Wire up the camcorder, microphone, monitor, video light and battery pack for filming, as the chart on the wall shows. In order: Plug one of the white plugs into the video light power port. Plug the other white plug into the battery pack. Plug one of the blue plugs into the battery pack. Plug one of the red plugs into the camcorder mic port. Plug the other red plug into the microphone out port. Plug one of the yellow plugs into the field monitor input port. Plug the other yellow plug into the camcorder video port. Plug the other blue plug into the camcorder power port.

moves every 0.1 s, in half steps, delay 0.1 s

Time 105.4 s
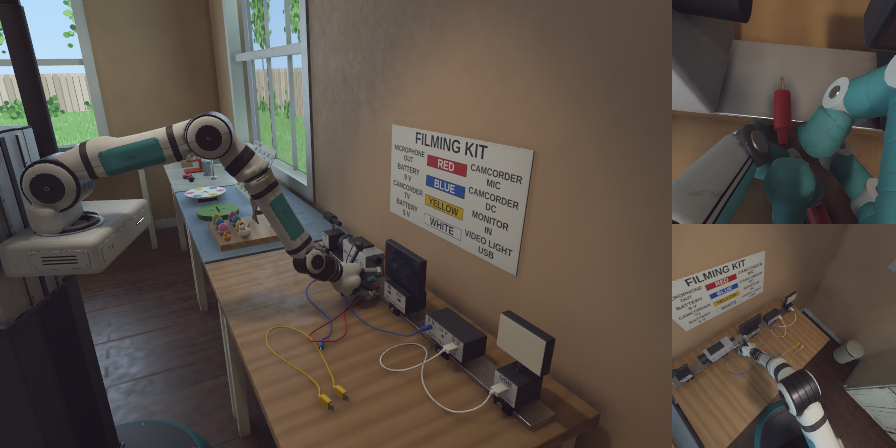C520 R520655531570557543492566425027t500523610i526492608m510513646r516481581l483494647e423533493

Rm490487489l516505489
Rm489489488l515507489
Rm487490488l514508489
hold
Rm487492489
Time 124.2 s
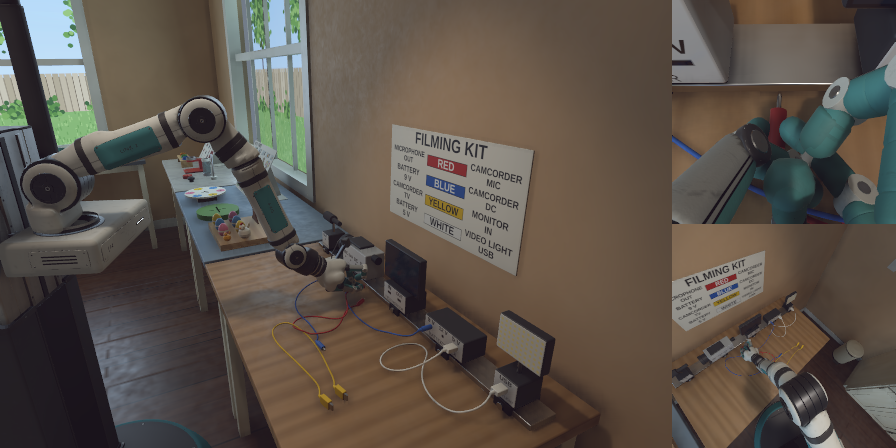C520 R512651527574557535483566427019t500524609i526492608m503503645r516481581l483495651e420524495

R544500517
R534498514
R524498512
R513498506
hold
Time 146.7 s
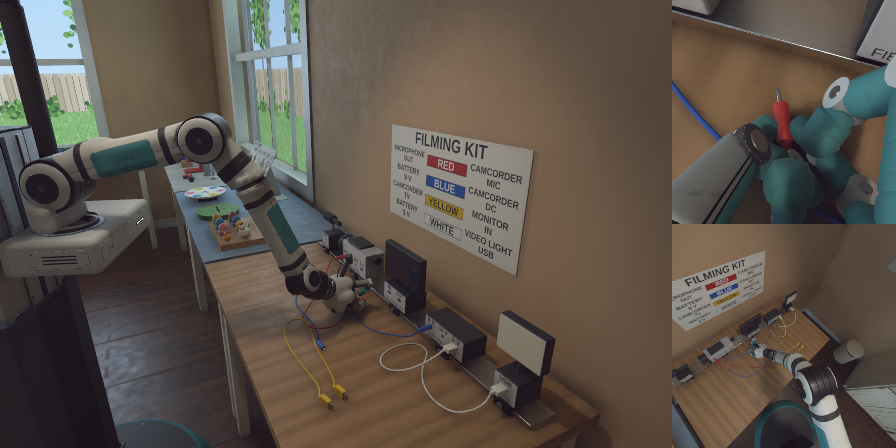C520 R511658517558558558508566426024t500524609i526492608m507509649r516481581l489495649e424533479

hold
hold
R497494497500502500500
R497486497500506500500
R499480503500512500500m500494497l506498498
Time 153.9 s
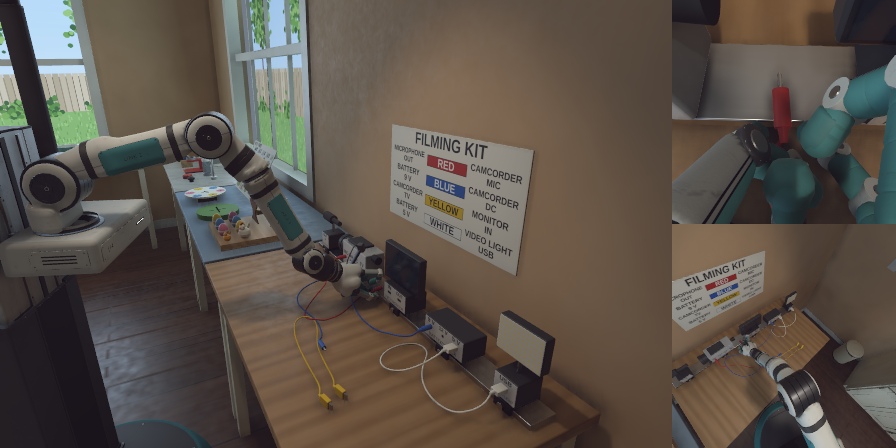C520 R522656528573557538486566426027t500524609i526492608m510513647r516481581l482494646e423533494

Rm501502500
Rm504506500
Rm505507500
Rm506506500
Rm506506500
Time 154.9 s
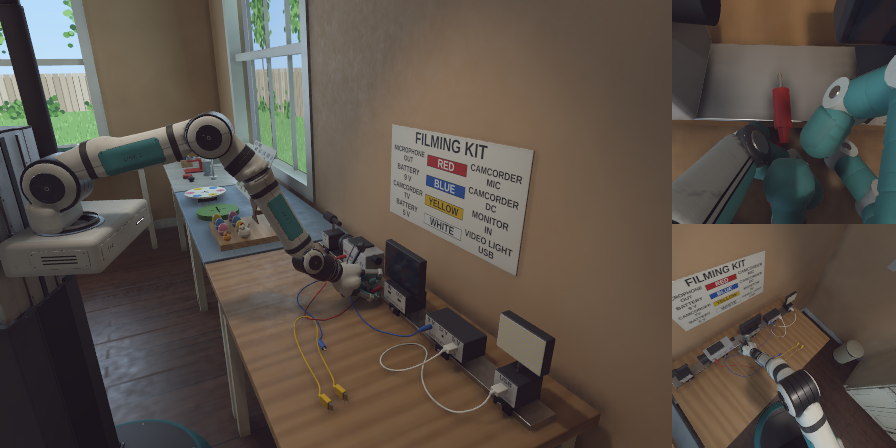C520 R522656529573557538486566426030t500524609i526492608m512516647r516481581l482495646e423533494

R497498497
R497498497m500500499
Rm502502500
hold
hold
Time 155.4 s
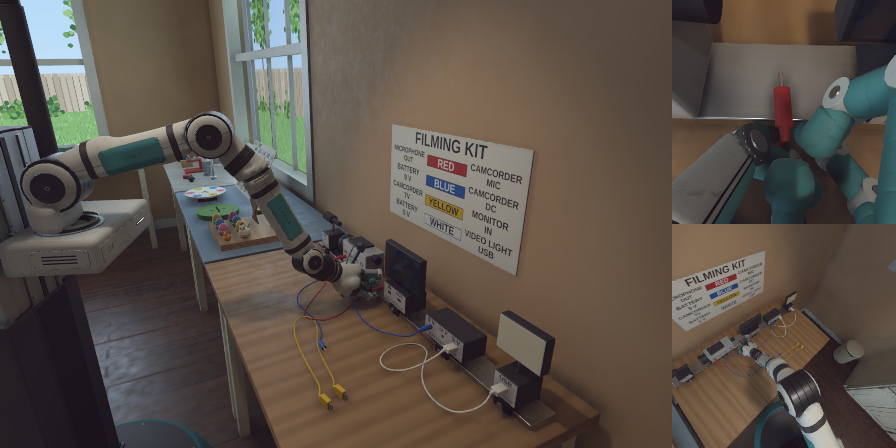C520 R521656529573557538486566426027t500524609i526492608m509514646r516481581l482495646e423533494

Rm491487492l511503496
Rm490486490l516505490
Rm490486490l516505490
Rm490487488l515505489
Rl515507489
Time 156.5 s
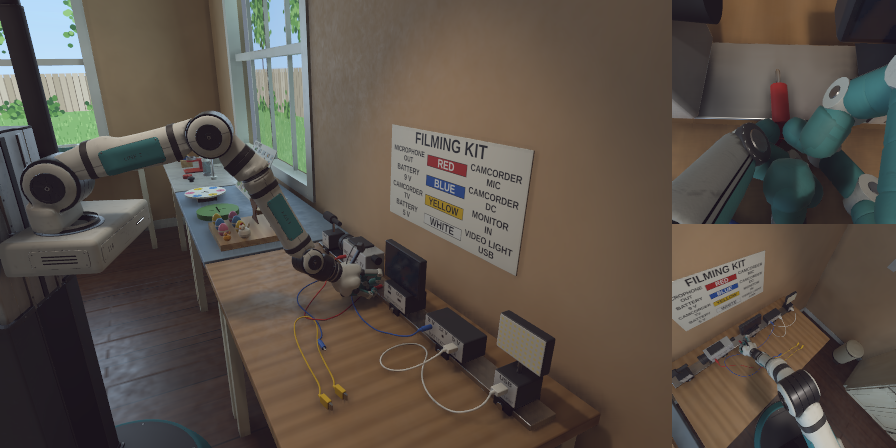C520 R521655529573557538486566426021t500524609i526492608m506503641r516481581l491495642e423533494

R461478488500498500500
R442482485500496500500
R434482486500496500500
R432484491501494502500
R432486504501490502500
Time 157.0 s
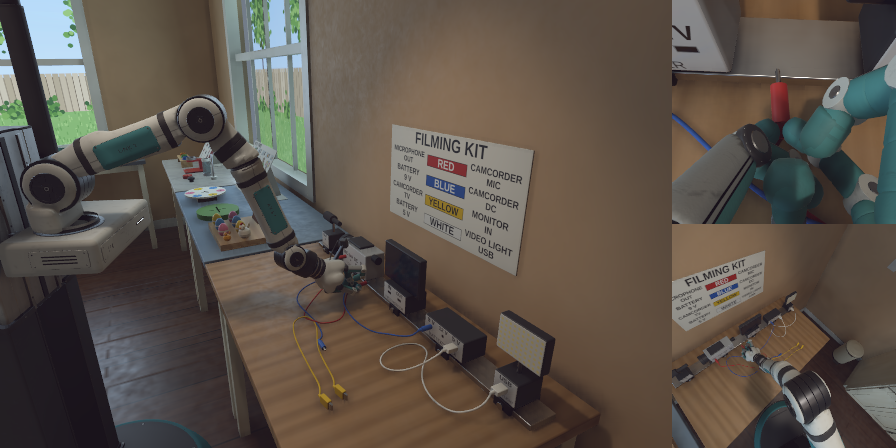C520 R508650526572557540488566426021t500524609i526492608m506503641r516481581l491495642e420523493

R437486519500488500500
R444488538500486500500
R451488550500482500500
R454488556500480500500
R456488557500480500500
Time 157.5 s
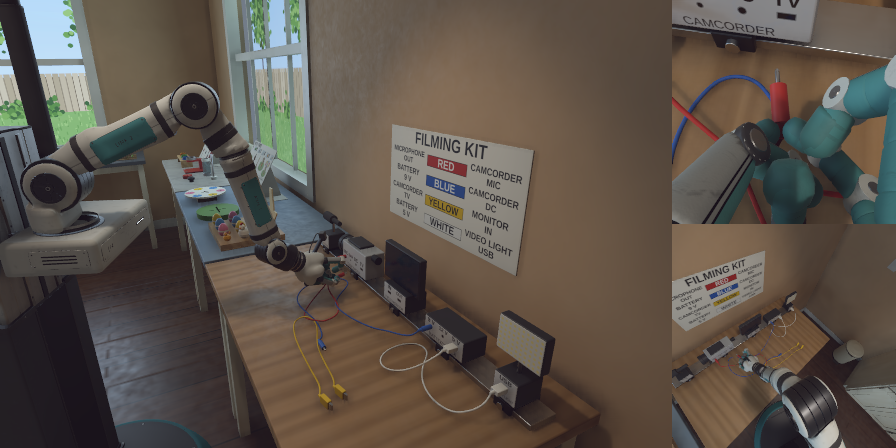C520 R492648535566558549498566425021t500524609i526492608m506503641r516481581l491495642e416516495

R457490559501480502500
R459490560501480502500
R461490559502480499500
R461492559502482499500
R465494557500484500500
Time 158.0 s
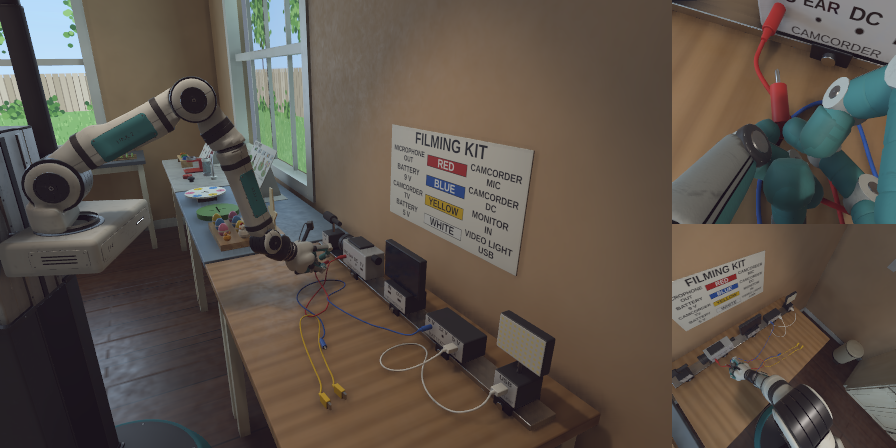C520 R481645552555558560511566426021t500524609i526492608m506503641r516481581l491495642e413514502

R469494558500484500500
R475498555503486501500
R480500551503488501500
R482500551500488500500
R482500552500490500500
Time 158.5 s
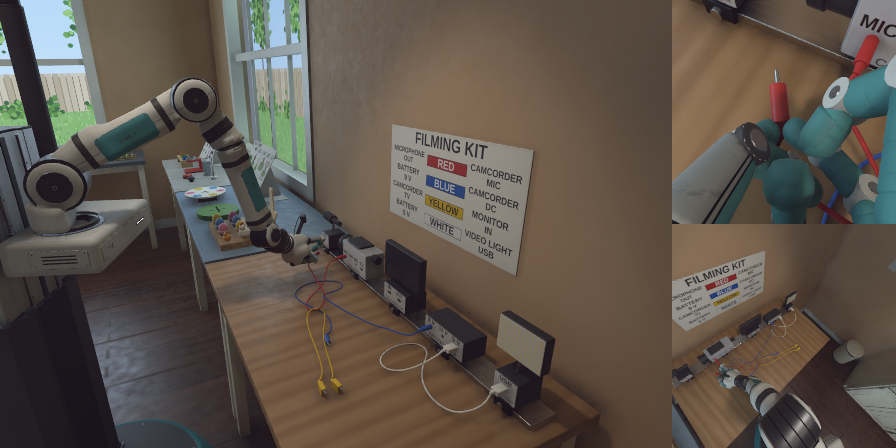C520 R474645568547558567521566428021t500524609i526492608m506503641r516481581l491495642e410514509

R485500554500490500500
R485502554500490500500
R485502549502492499500
R487502548502494499500
R489500543
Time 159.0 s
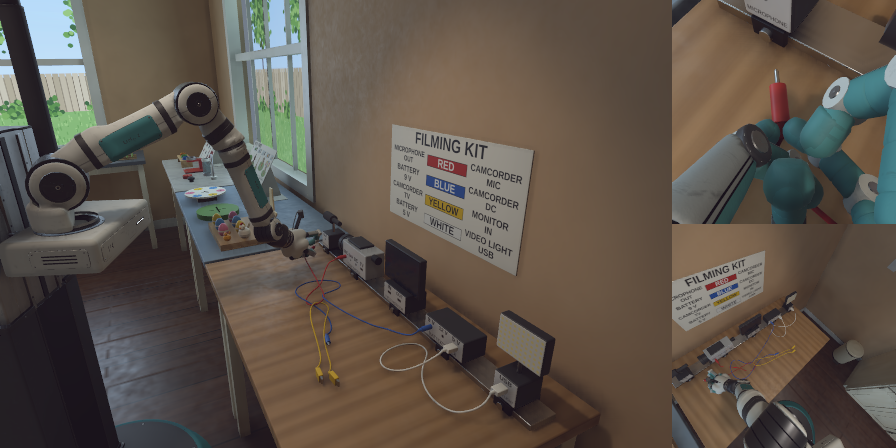C520 R470646583541558571527566430021t500524609i526492608m506503641r516481581l491495642e408517517

R490500539500498500500
R489498537
R489498537500498500500
R489498537
R491498536
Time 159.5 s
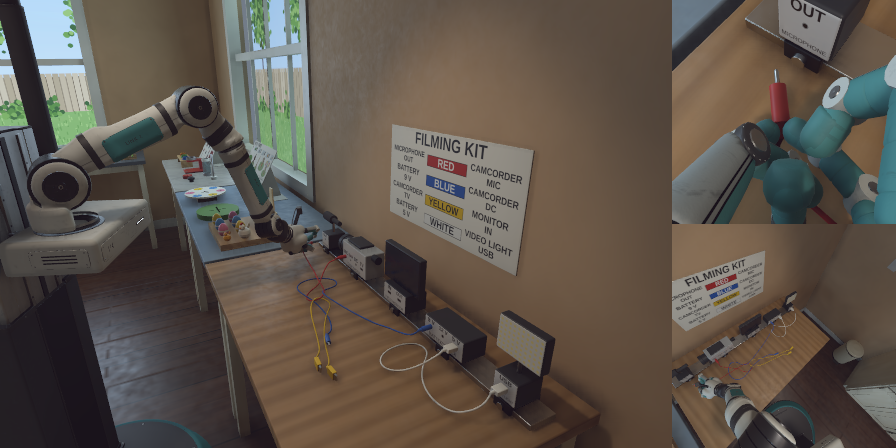C520 R467647595539558571528566431021t500524609i526492608m506503641r516481581l491495642e405519523

R489498537
R491498536
R491498532
R492498523
R494498513
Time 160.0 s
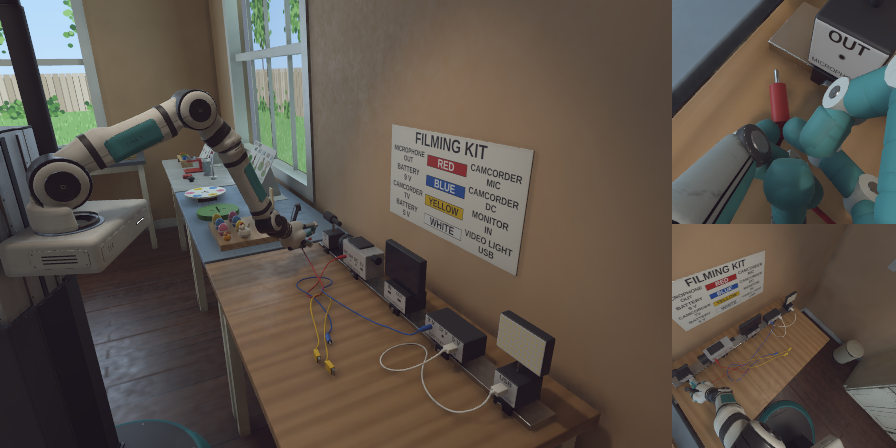C520 R465647605539558572528566431021t500524609i526492608m506503641r516481581l491495642e403521528

hold
hold
hold
hold
R499496498500510500500
R501494497500520500500
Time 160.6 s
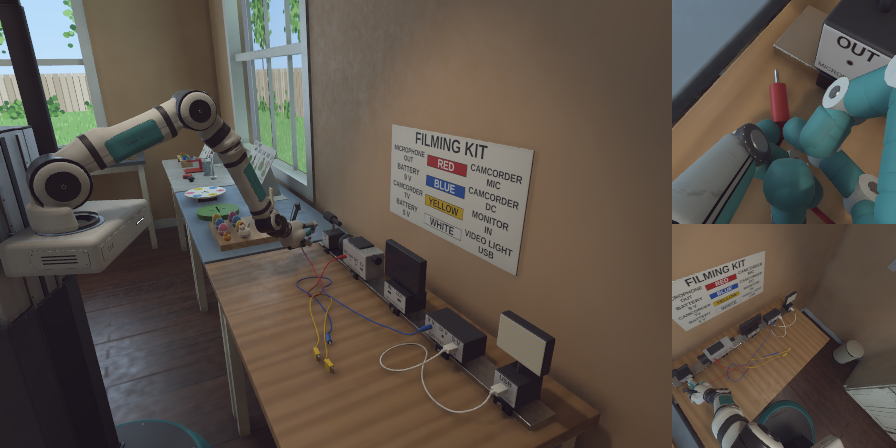C520 R465647606539558572528566431021t500524609i526492608m506503641r516481581l491495642e402522529

R501492497498528501500
R502492499498534501500
R502494499497536499500
R500494500497536499500
R499492498498536501500
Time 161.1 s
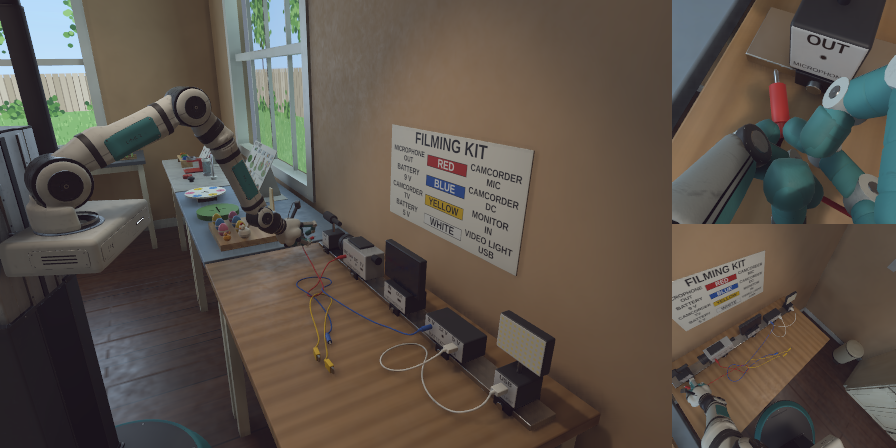C520 R467646605556559558509566425021t500524609i526492608m506503641r516481581l491495642e396520534

R501492497498536501500
R504492498499536503500
R502494499497536503500
R500494500496530502500
R500494500498524501500
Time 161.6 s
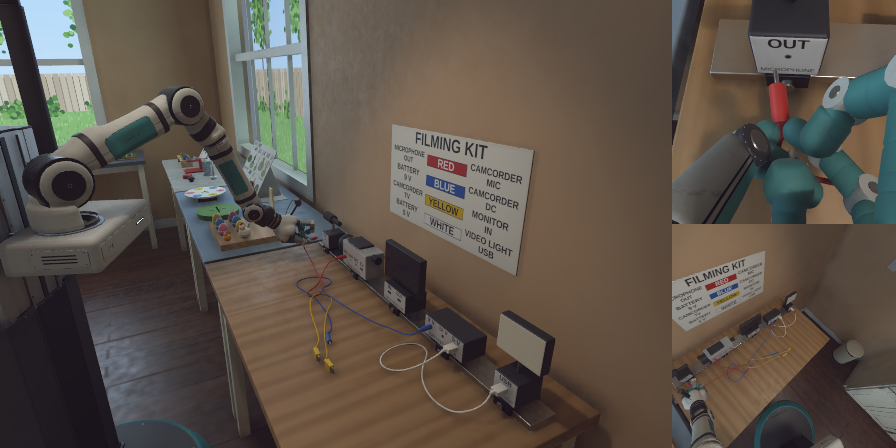C520 R468645605571561536482564426021t500524609i526492608m506503641r516481581l491495642e390520540

R499496498500514500500
hold
hold
hold
hold
R504504500500502500500
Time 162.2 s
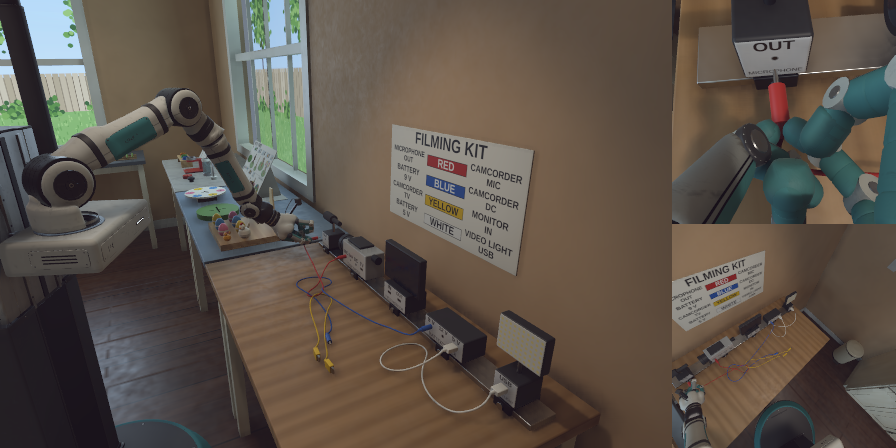C520 R468645605574561527474564427021t500524609i526492608m506503641r516481581l491495642e388521542

R510512504500504500500
R513512506501504502500
R510506504
R507500501
hold
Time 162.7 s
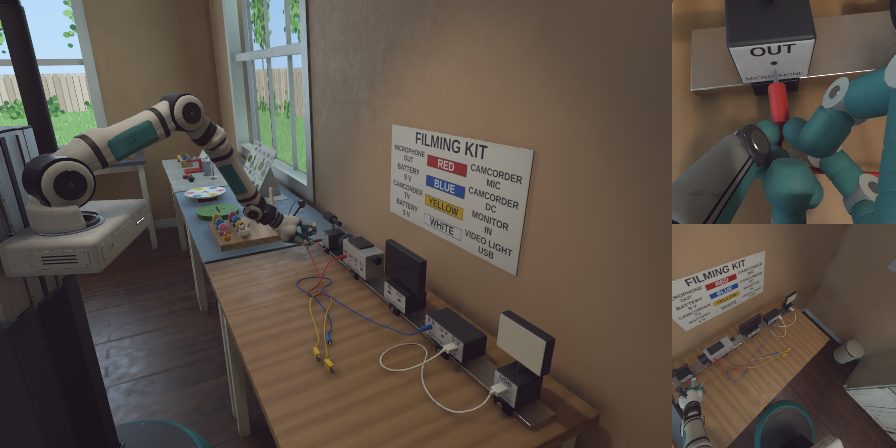C520 R471648606574562525472563428021t500524609i526492608m506503641r516481581l491495642e389525543

hold
hold
hold
R502496499
R505496502
R507496501
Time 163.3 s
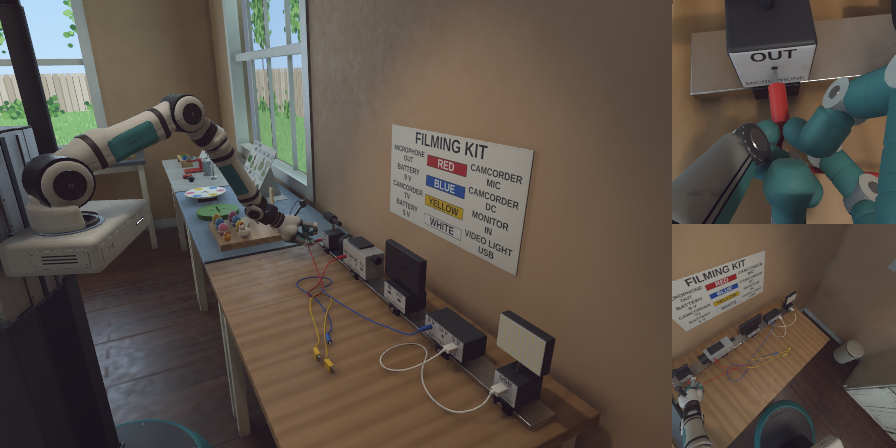C520 R472647606574562526472563428021t500524609i526492608m506503641r516481581l491495642e389525543

R507496501
R508494503
R510494504
R512494504
R512494504
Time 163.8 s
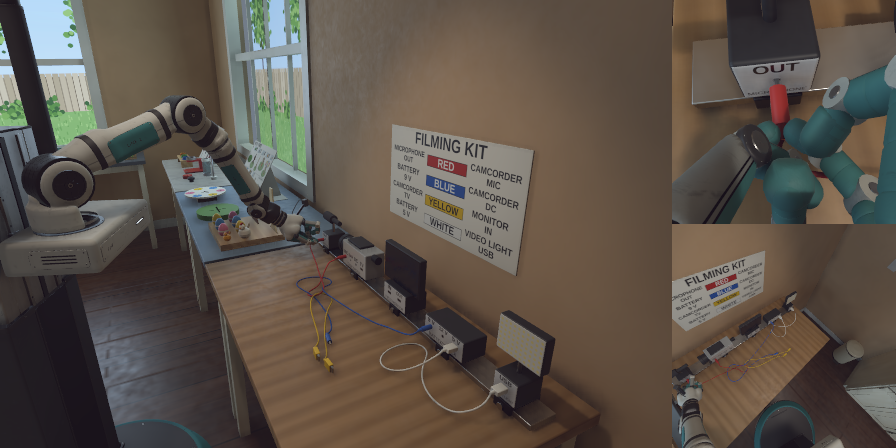C520 R474647608574562525472563428021t500524609i526492608m506504641r516481581l491497642e390526543

R512492504
R513492506
R516492507l515504490
R518492508m489487488l515503490
R518492508
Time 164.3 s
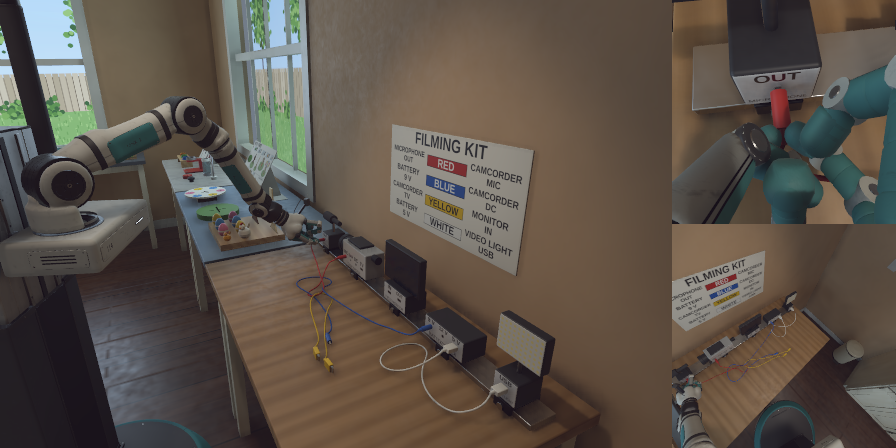C520 R475646608574563525471563428022t500524609i526492608m505507642r516481581l490499642e391526543

hold
R512492504l515502490
R512492504
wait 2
Rm505507500l492497500
hold
Rm506506500l493495500
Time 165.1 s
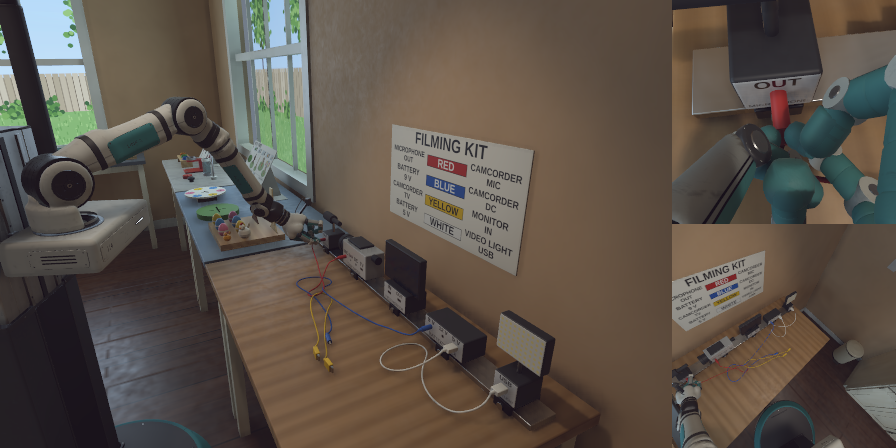C520 R476646609574563525471563428022t500524609i526492608m505508641r516481581l488500641e391527543

Rm507505500l493494499
Rm505505503l496497502
Rm501502504l501499503
Rm497498502l506501501
Rm497497502l505501501
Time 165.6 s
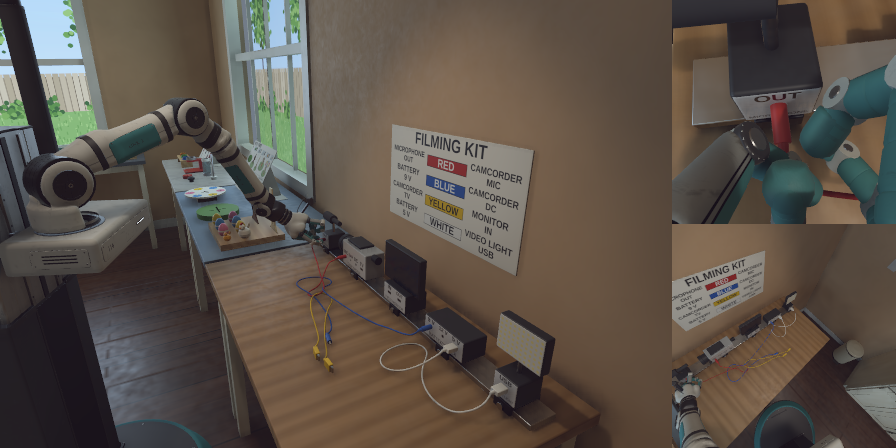C520 R478646609574562526472563428030t500523610i526492608m513516643r516481580l479494643e391527543

Rm499499502l502500502
Rl500500503
Rl499500503
hold
R497496497
R491488495
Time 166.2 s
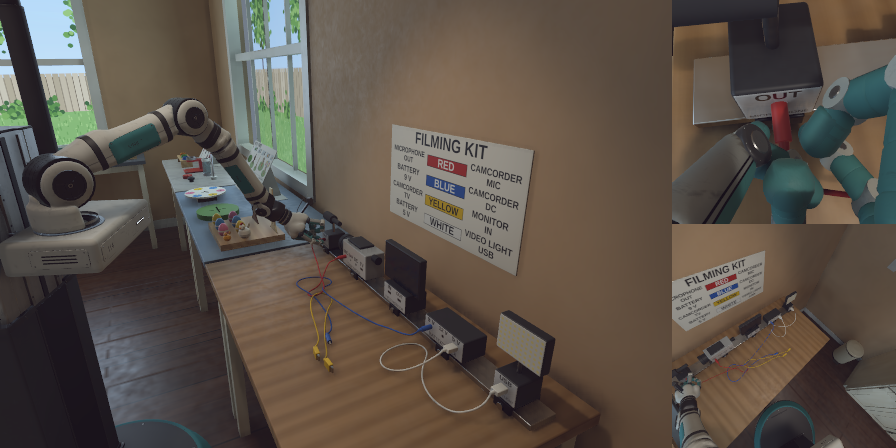C520 R478646609574562526472563428028t500524609i526492608m511515646r516481581l482495647e391527543

R483478490
R467466483
R453460474
R440456459498504501500
R439458441498508501500
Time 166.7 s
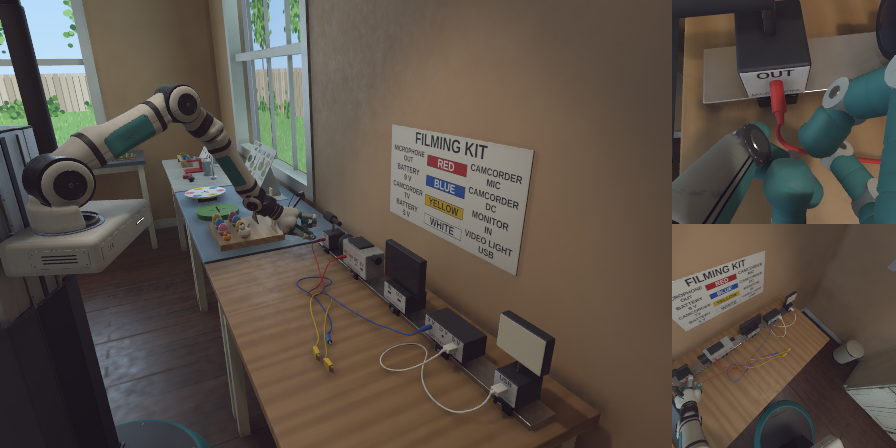C520 R469639605574562525471564428029t500524609i526492608m511515646r516481581l482495647e388518541

R461472414498518501500
R490490392496530502500
R508502382496536502500
R514506380496538502500
R516504379496538502500
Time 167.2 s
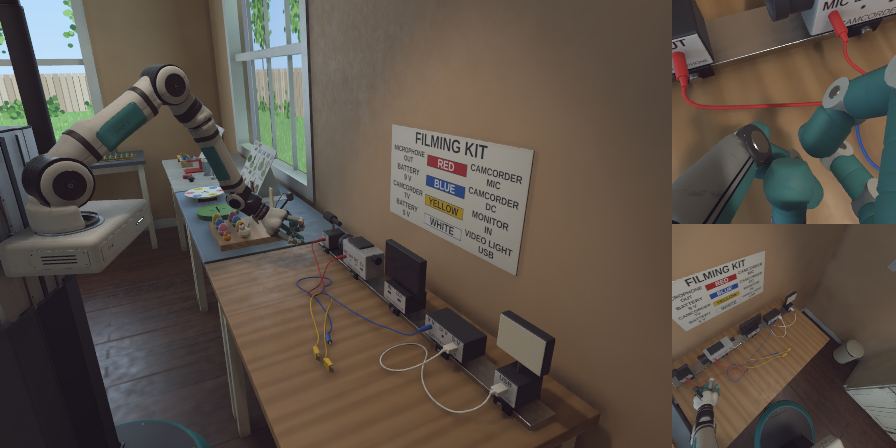C520 R464634579577563507455562435028t500524609i526492608m511515646r516481581l482495647e384506535

R514504380496540500500
R516506379496542500500
R516506381496542500500
R516506381495542498500
R515504382495544498500
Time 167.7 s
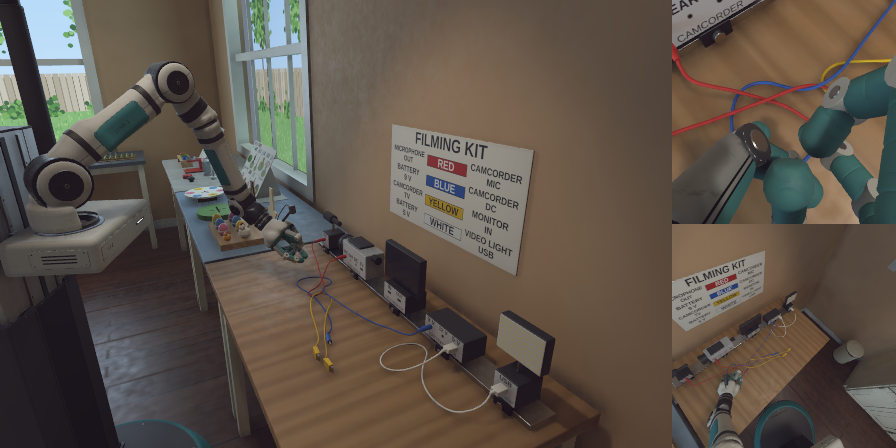C520 R468636546574563477434560454029t500524609i526492608m511515646r516481581l482495647e389505529

R516504381497544497500
R516506381497546497500
R516506381497548497500
R516504381496548495500
R516504381498548494500
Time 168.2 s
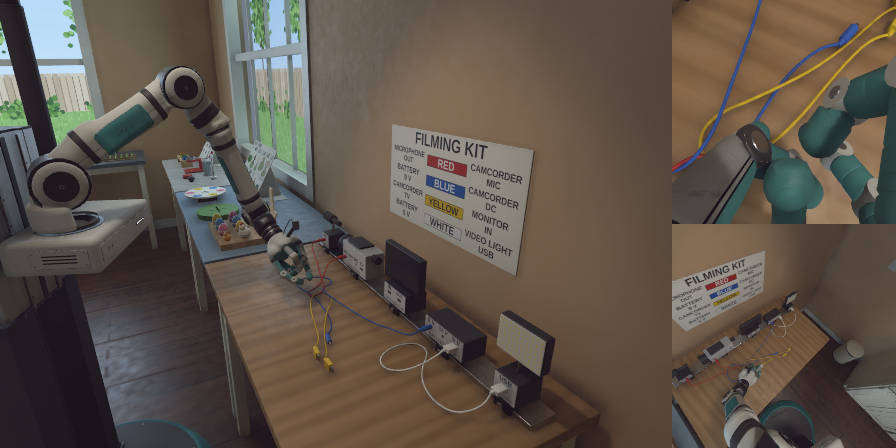C520 R472638513559560446422561484028t500524609i526492608m511515646r516481581l482495647e399507522

R517506383500548494500
R517506383500550494500
R516510386500550494500
R514516402500540494500
R511524422500530494500
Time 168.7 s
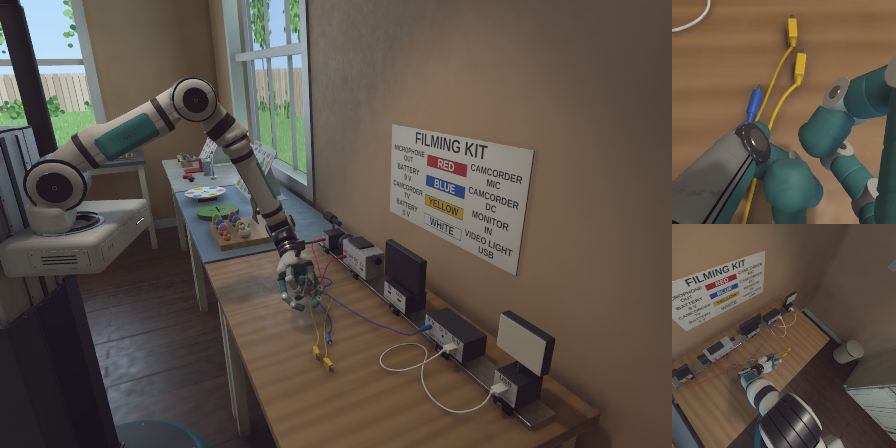C520 R477640480532558425426565519029t500524609i526492608m511515646r516481581l482495647e410514509

R508526451
R504522477499504498500
R501512493
R499502498500500500500
hold
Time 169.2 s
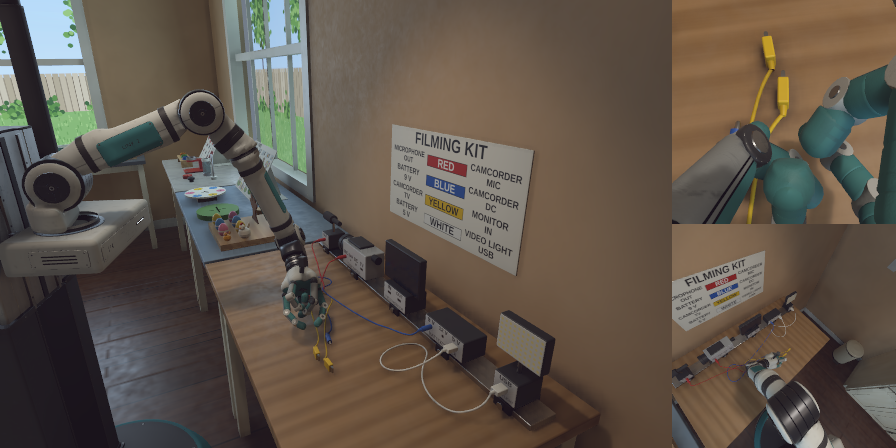C520 R478646471525557422430567526029t500524609i526492608m511515646r516481581l482495647e416521504

hold
R501506491
R504514483
R509524470
R511532463
R508534467503498501500
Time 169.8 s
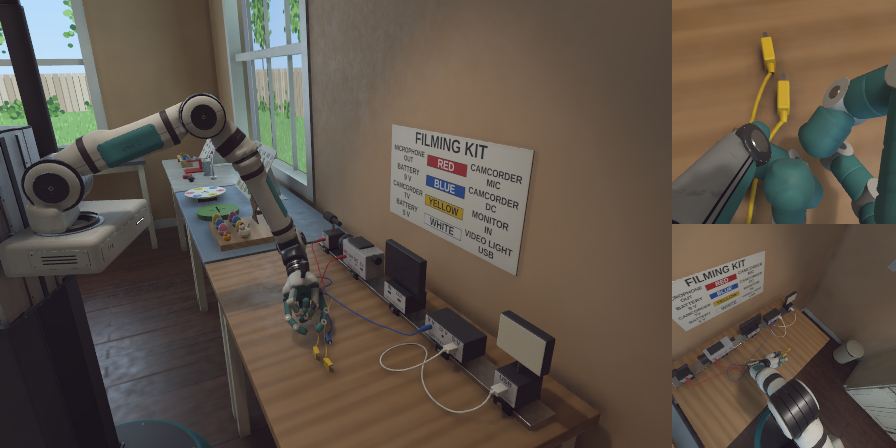C520 R479649468525557422430567526028t500524609i526492608m511515646r516481581l482495647e418524502

R506528478
R504522488
R500518496
R497510497
hold
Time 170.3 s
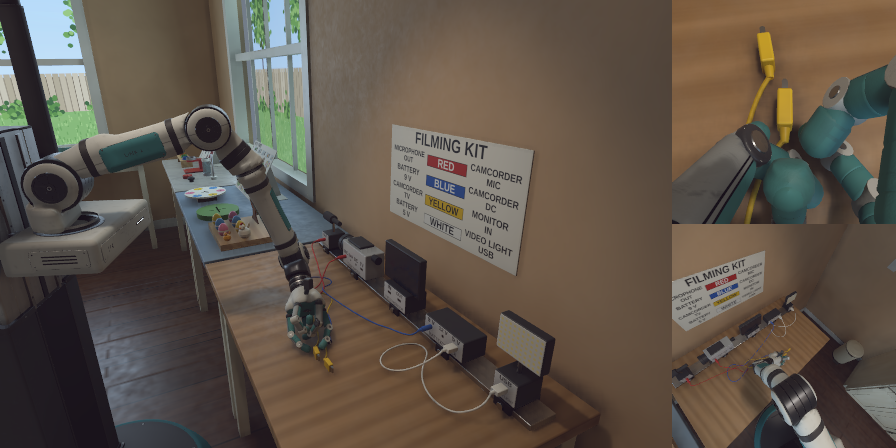C520 R481657463525558422429566526029t500524609i526492608m511515646r516481581l483495647e421530499

R499500498
hold
Rl499500500
Rm492490495l499500500
Rm490486490l503501500
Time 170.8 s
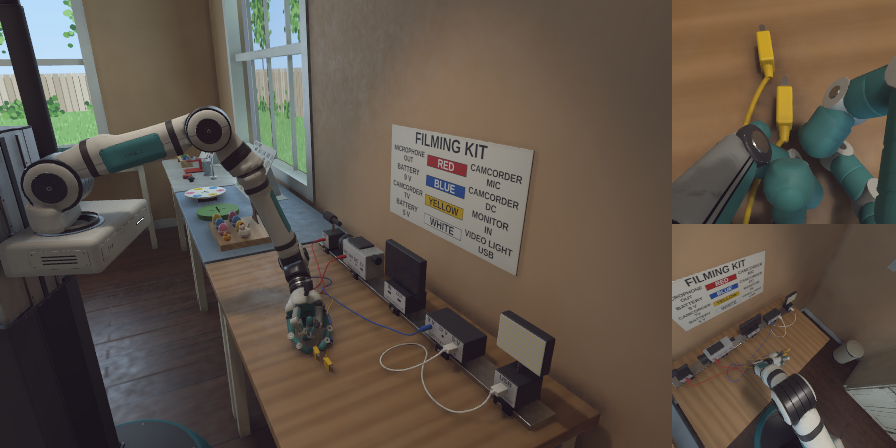C520 R481658463525558422429566526028t500524609i526492608m511515646r516481581l483494647e421530499

Rm490486490l514505493
Rm491487489
Rm491488488
Rm490489488
Rm490491489
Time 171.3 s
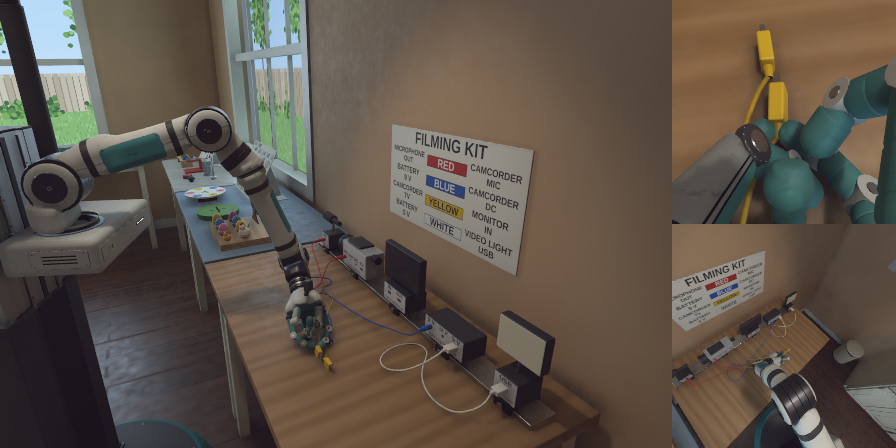C520 R481658463525558422429566526019t500524609i526492608m504502638r516481581l488494645e421530499

Rl510507494
hold
hold
R492496497
R487496494
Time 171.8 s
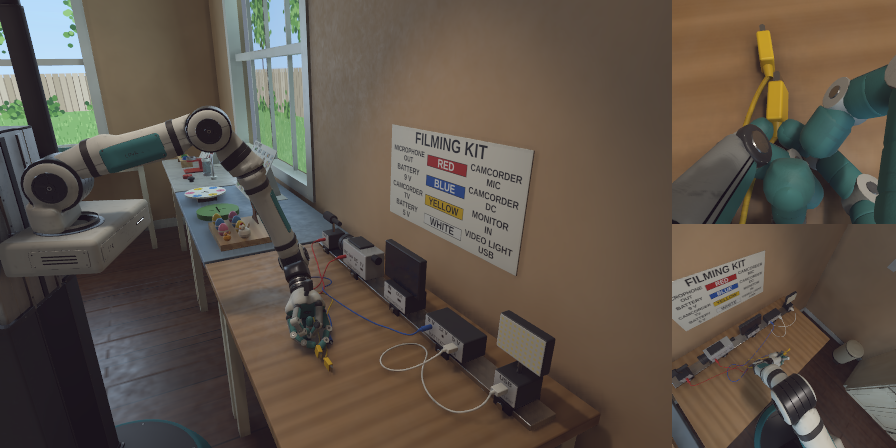C520 R481658463525558422429566526019t500524609i526492608m504501638r516481581l488494646e421530499

R484498493
R487500494
R492500497
hold
hold
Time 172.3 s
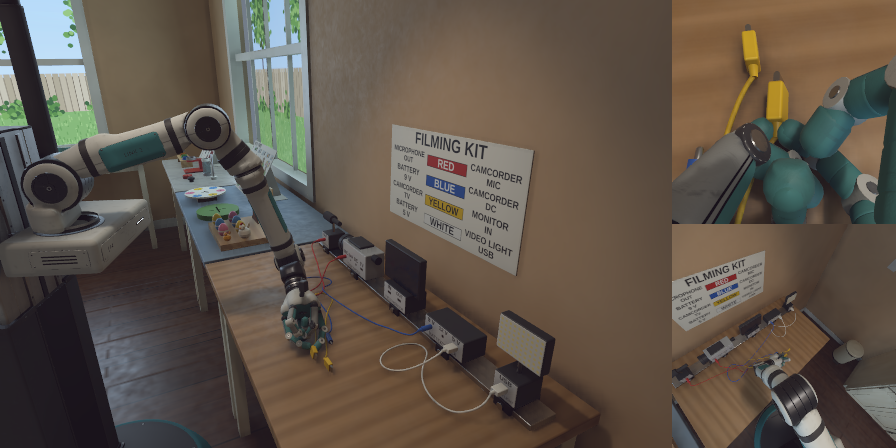C520 R478658462525558422429566526019t500524609i526492608m504501638r516481581l488494646e420529499

Rm505507502l493498500
Rm505507501l492497500
Rm505507500
Rm507510505l496499501
Rm505509507l500502501
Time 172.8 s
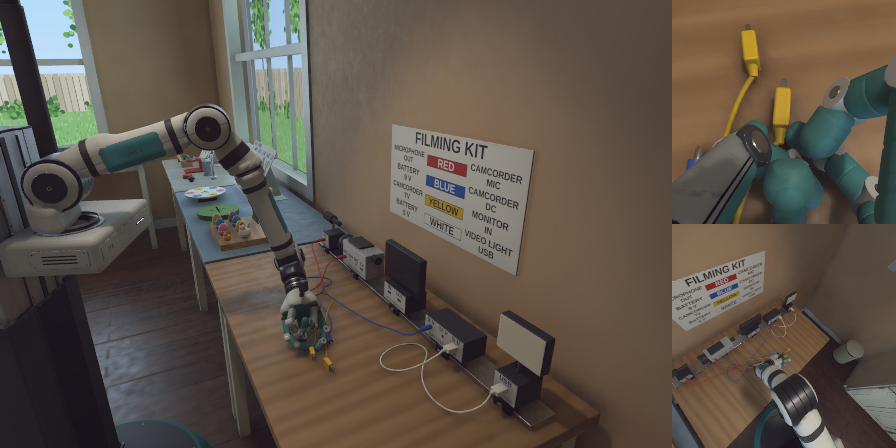C520 R478658462525558422429566526023t500524609i526492608m507507638r516481581l482492645e420529499

Rm501504505l502503501
Rm499502503
Rm499501502
Rm500501502
hold
hold
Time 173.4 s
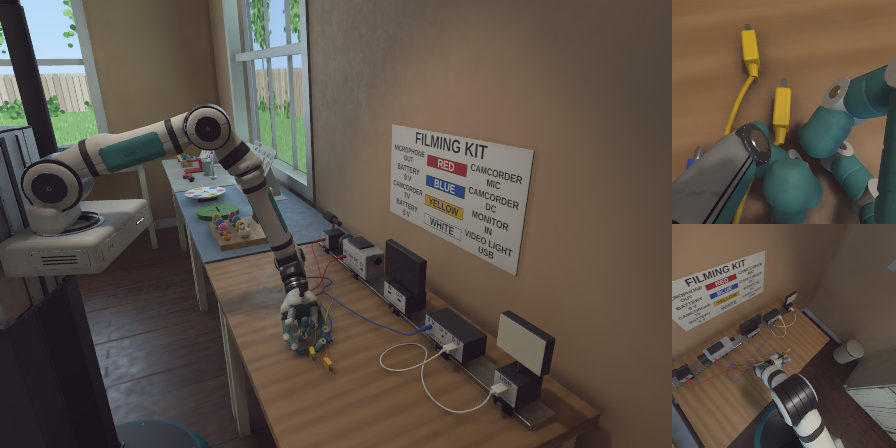C520 R478658462525558422429566526029t500524609i526492608m511515646r516481581l482494647e420529499

Rm492489495l512504496
Rm490486490l516505490
Rm490486490l516505490
Rm490487489l515505489
Rm489489489l514507489
Rm488490489l514509489
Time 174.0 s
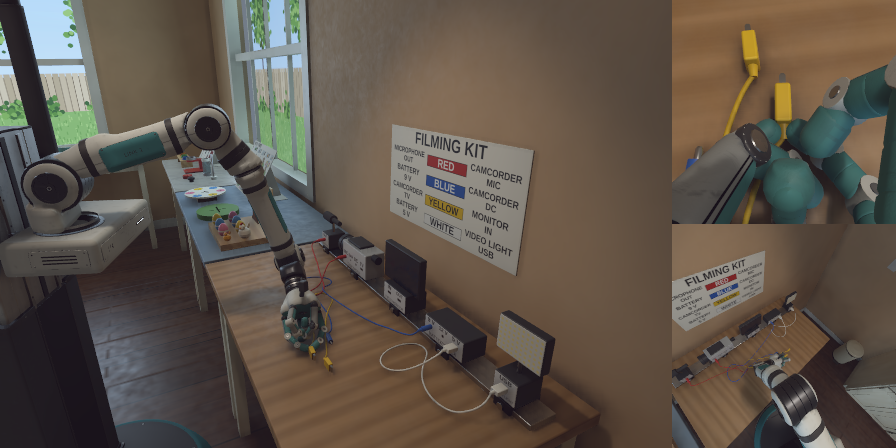C520 R478658462525558422429566526022t500524609i526492608m507506642r516481581l492495642e420529499

Rl513509489
hold
hold
R497486499
R497470499
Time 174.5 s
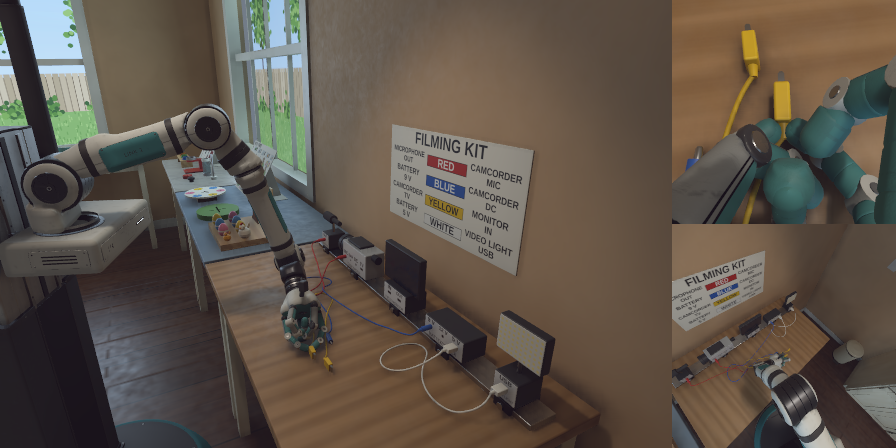C520 R478658462525558422429566526022t500524609i526492608m507505642r516481581l492495642e420529499

R499446498
R500430500496496502500
R509436511485478510500
R519452525474458521500
R524472531467450524500
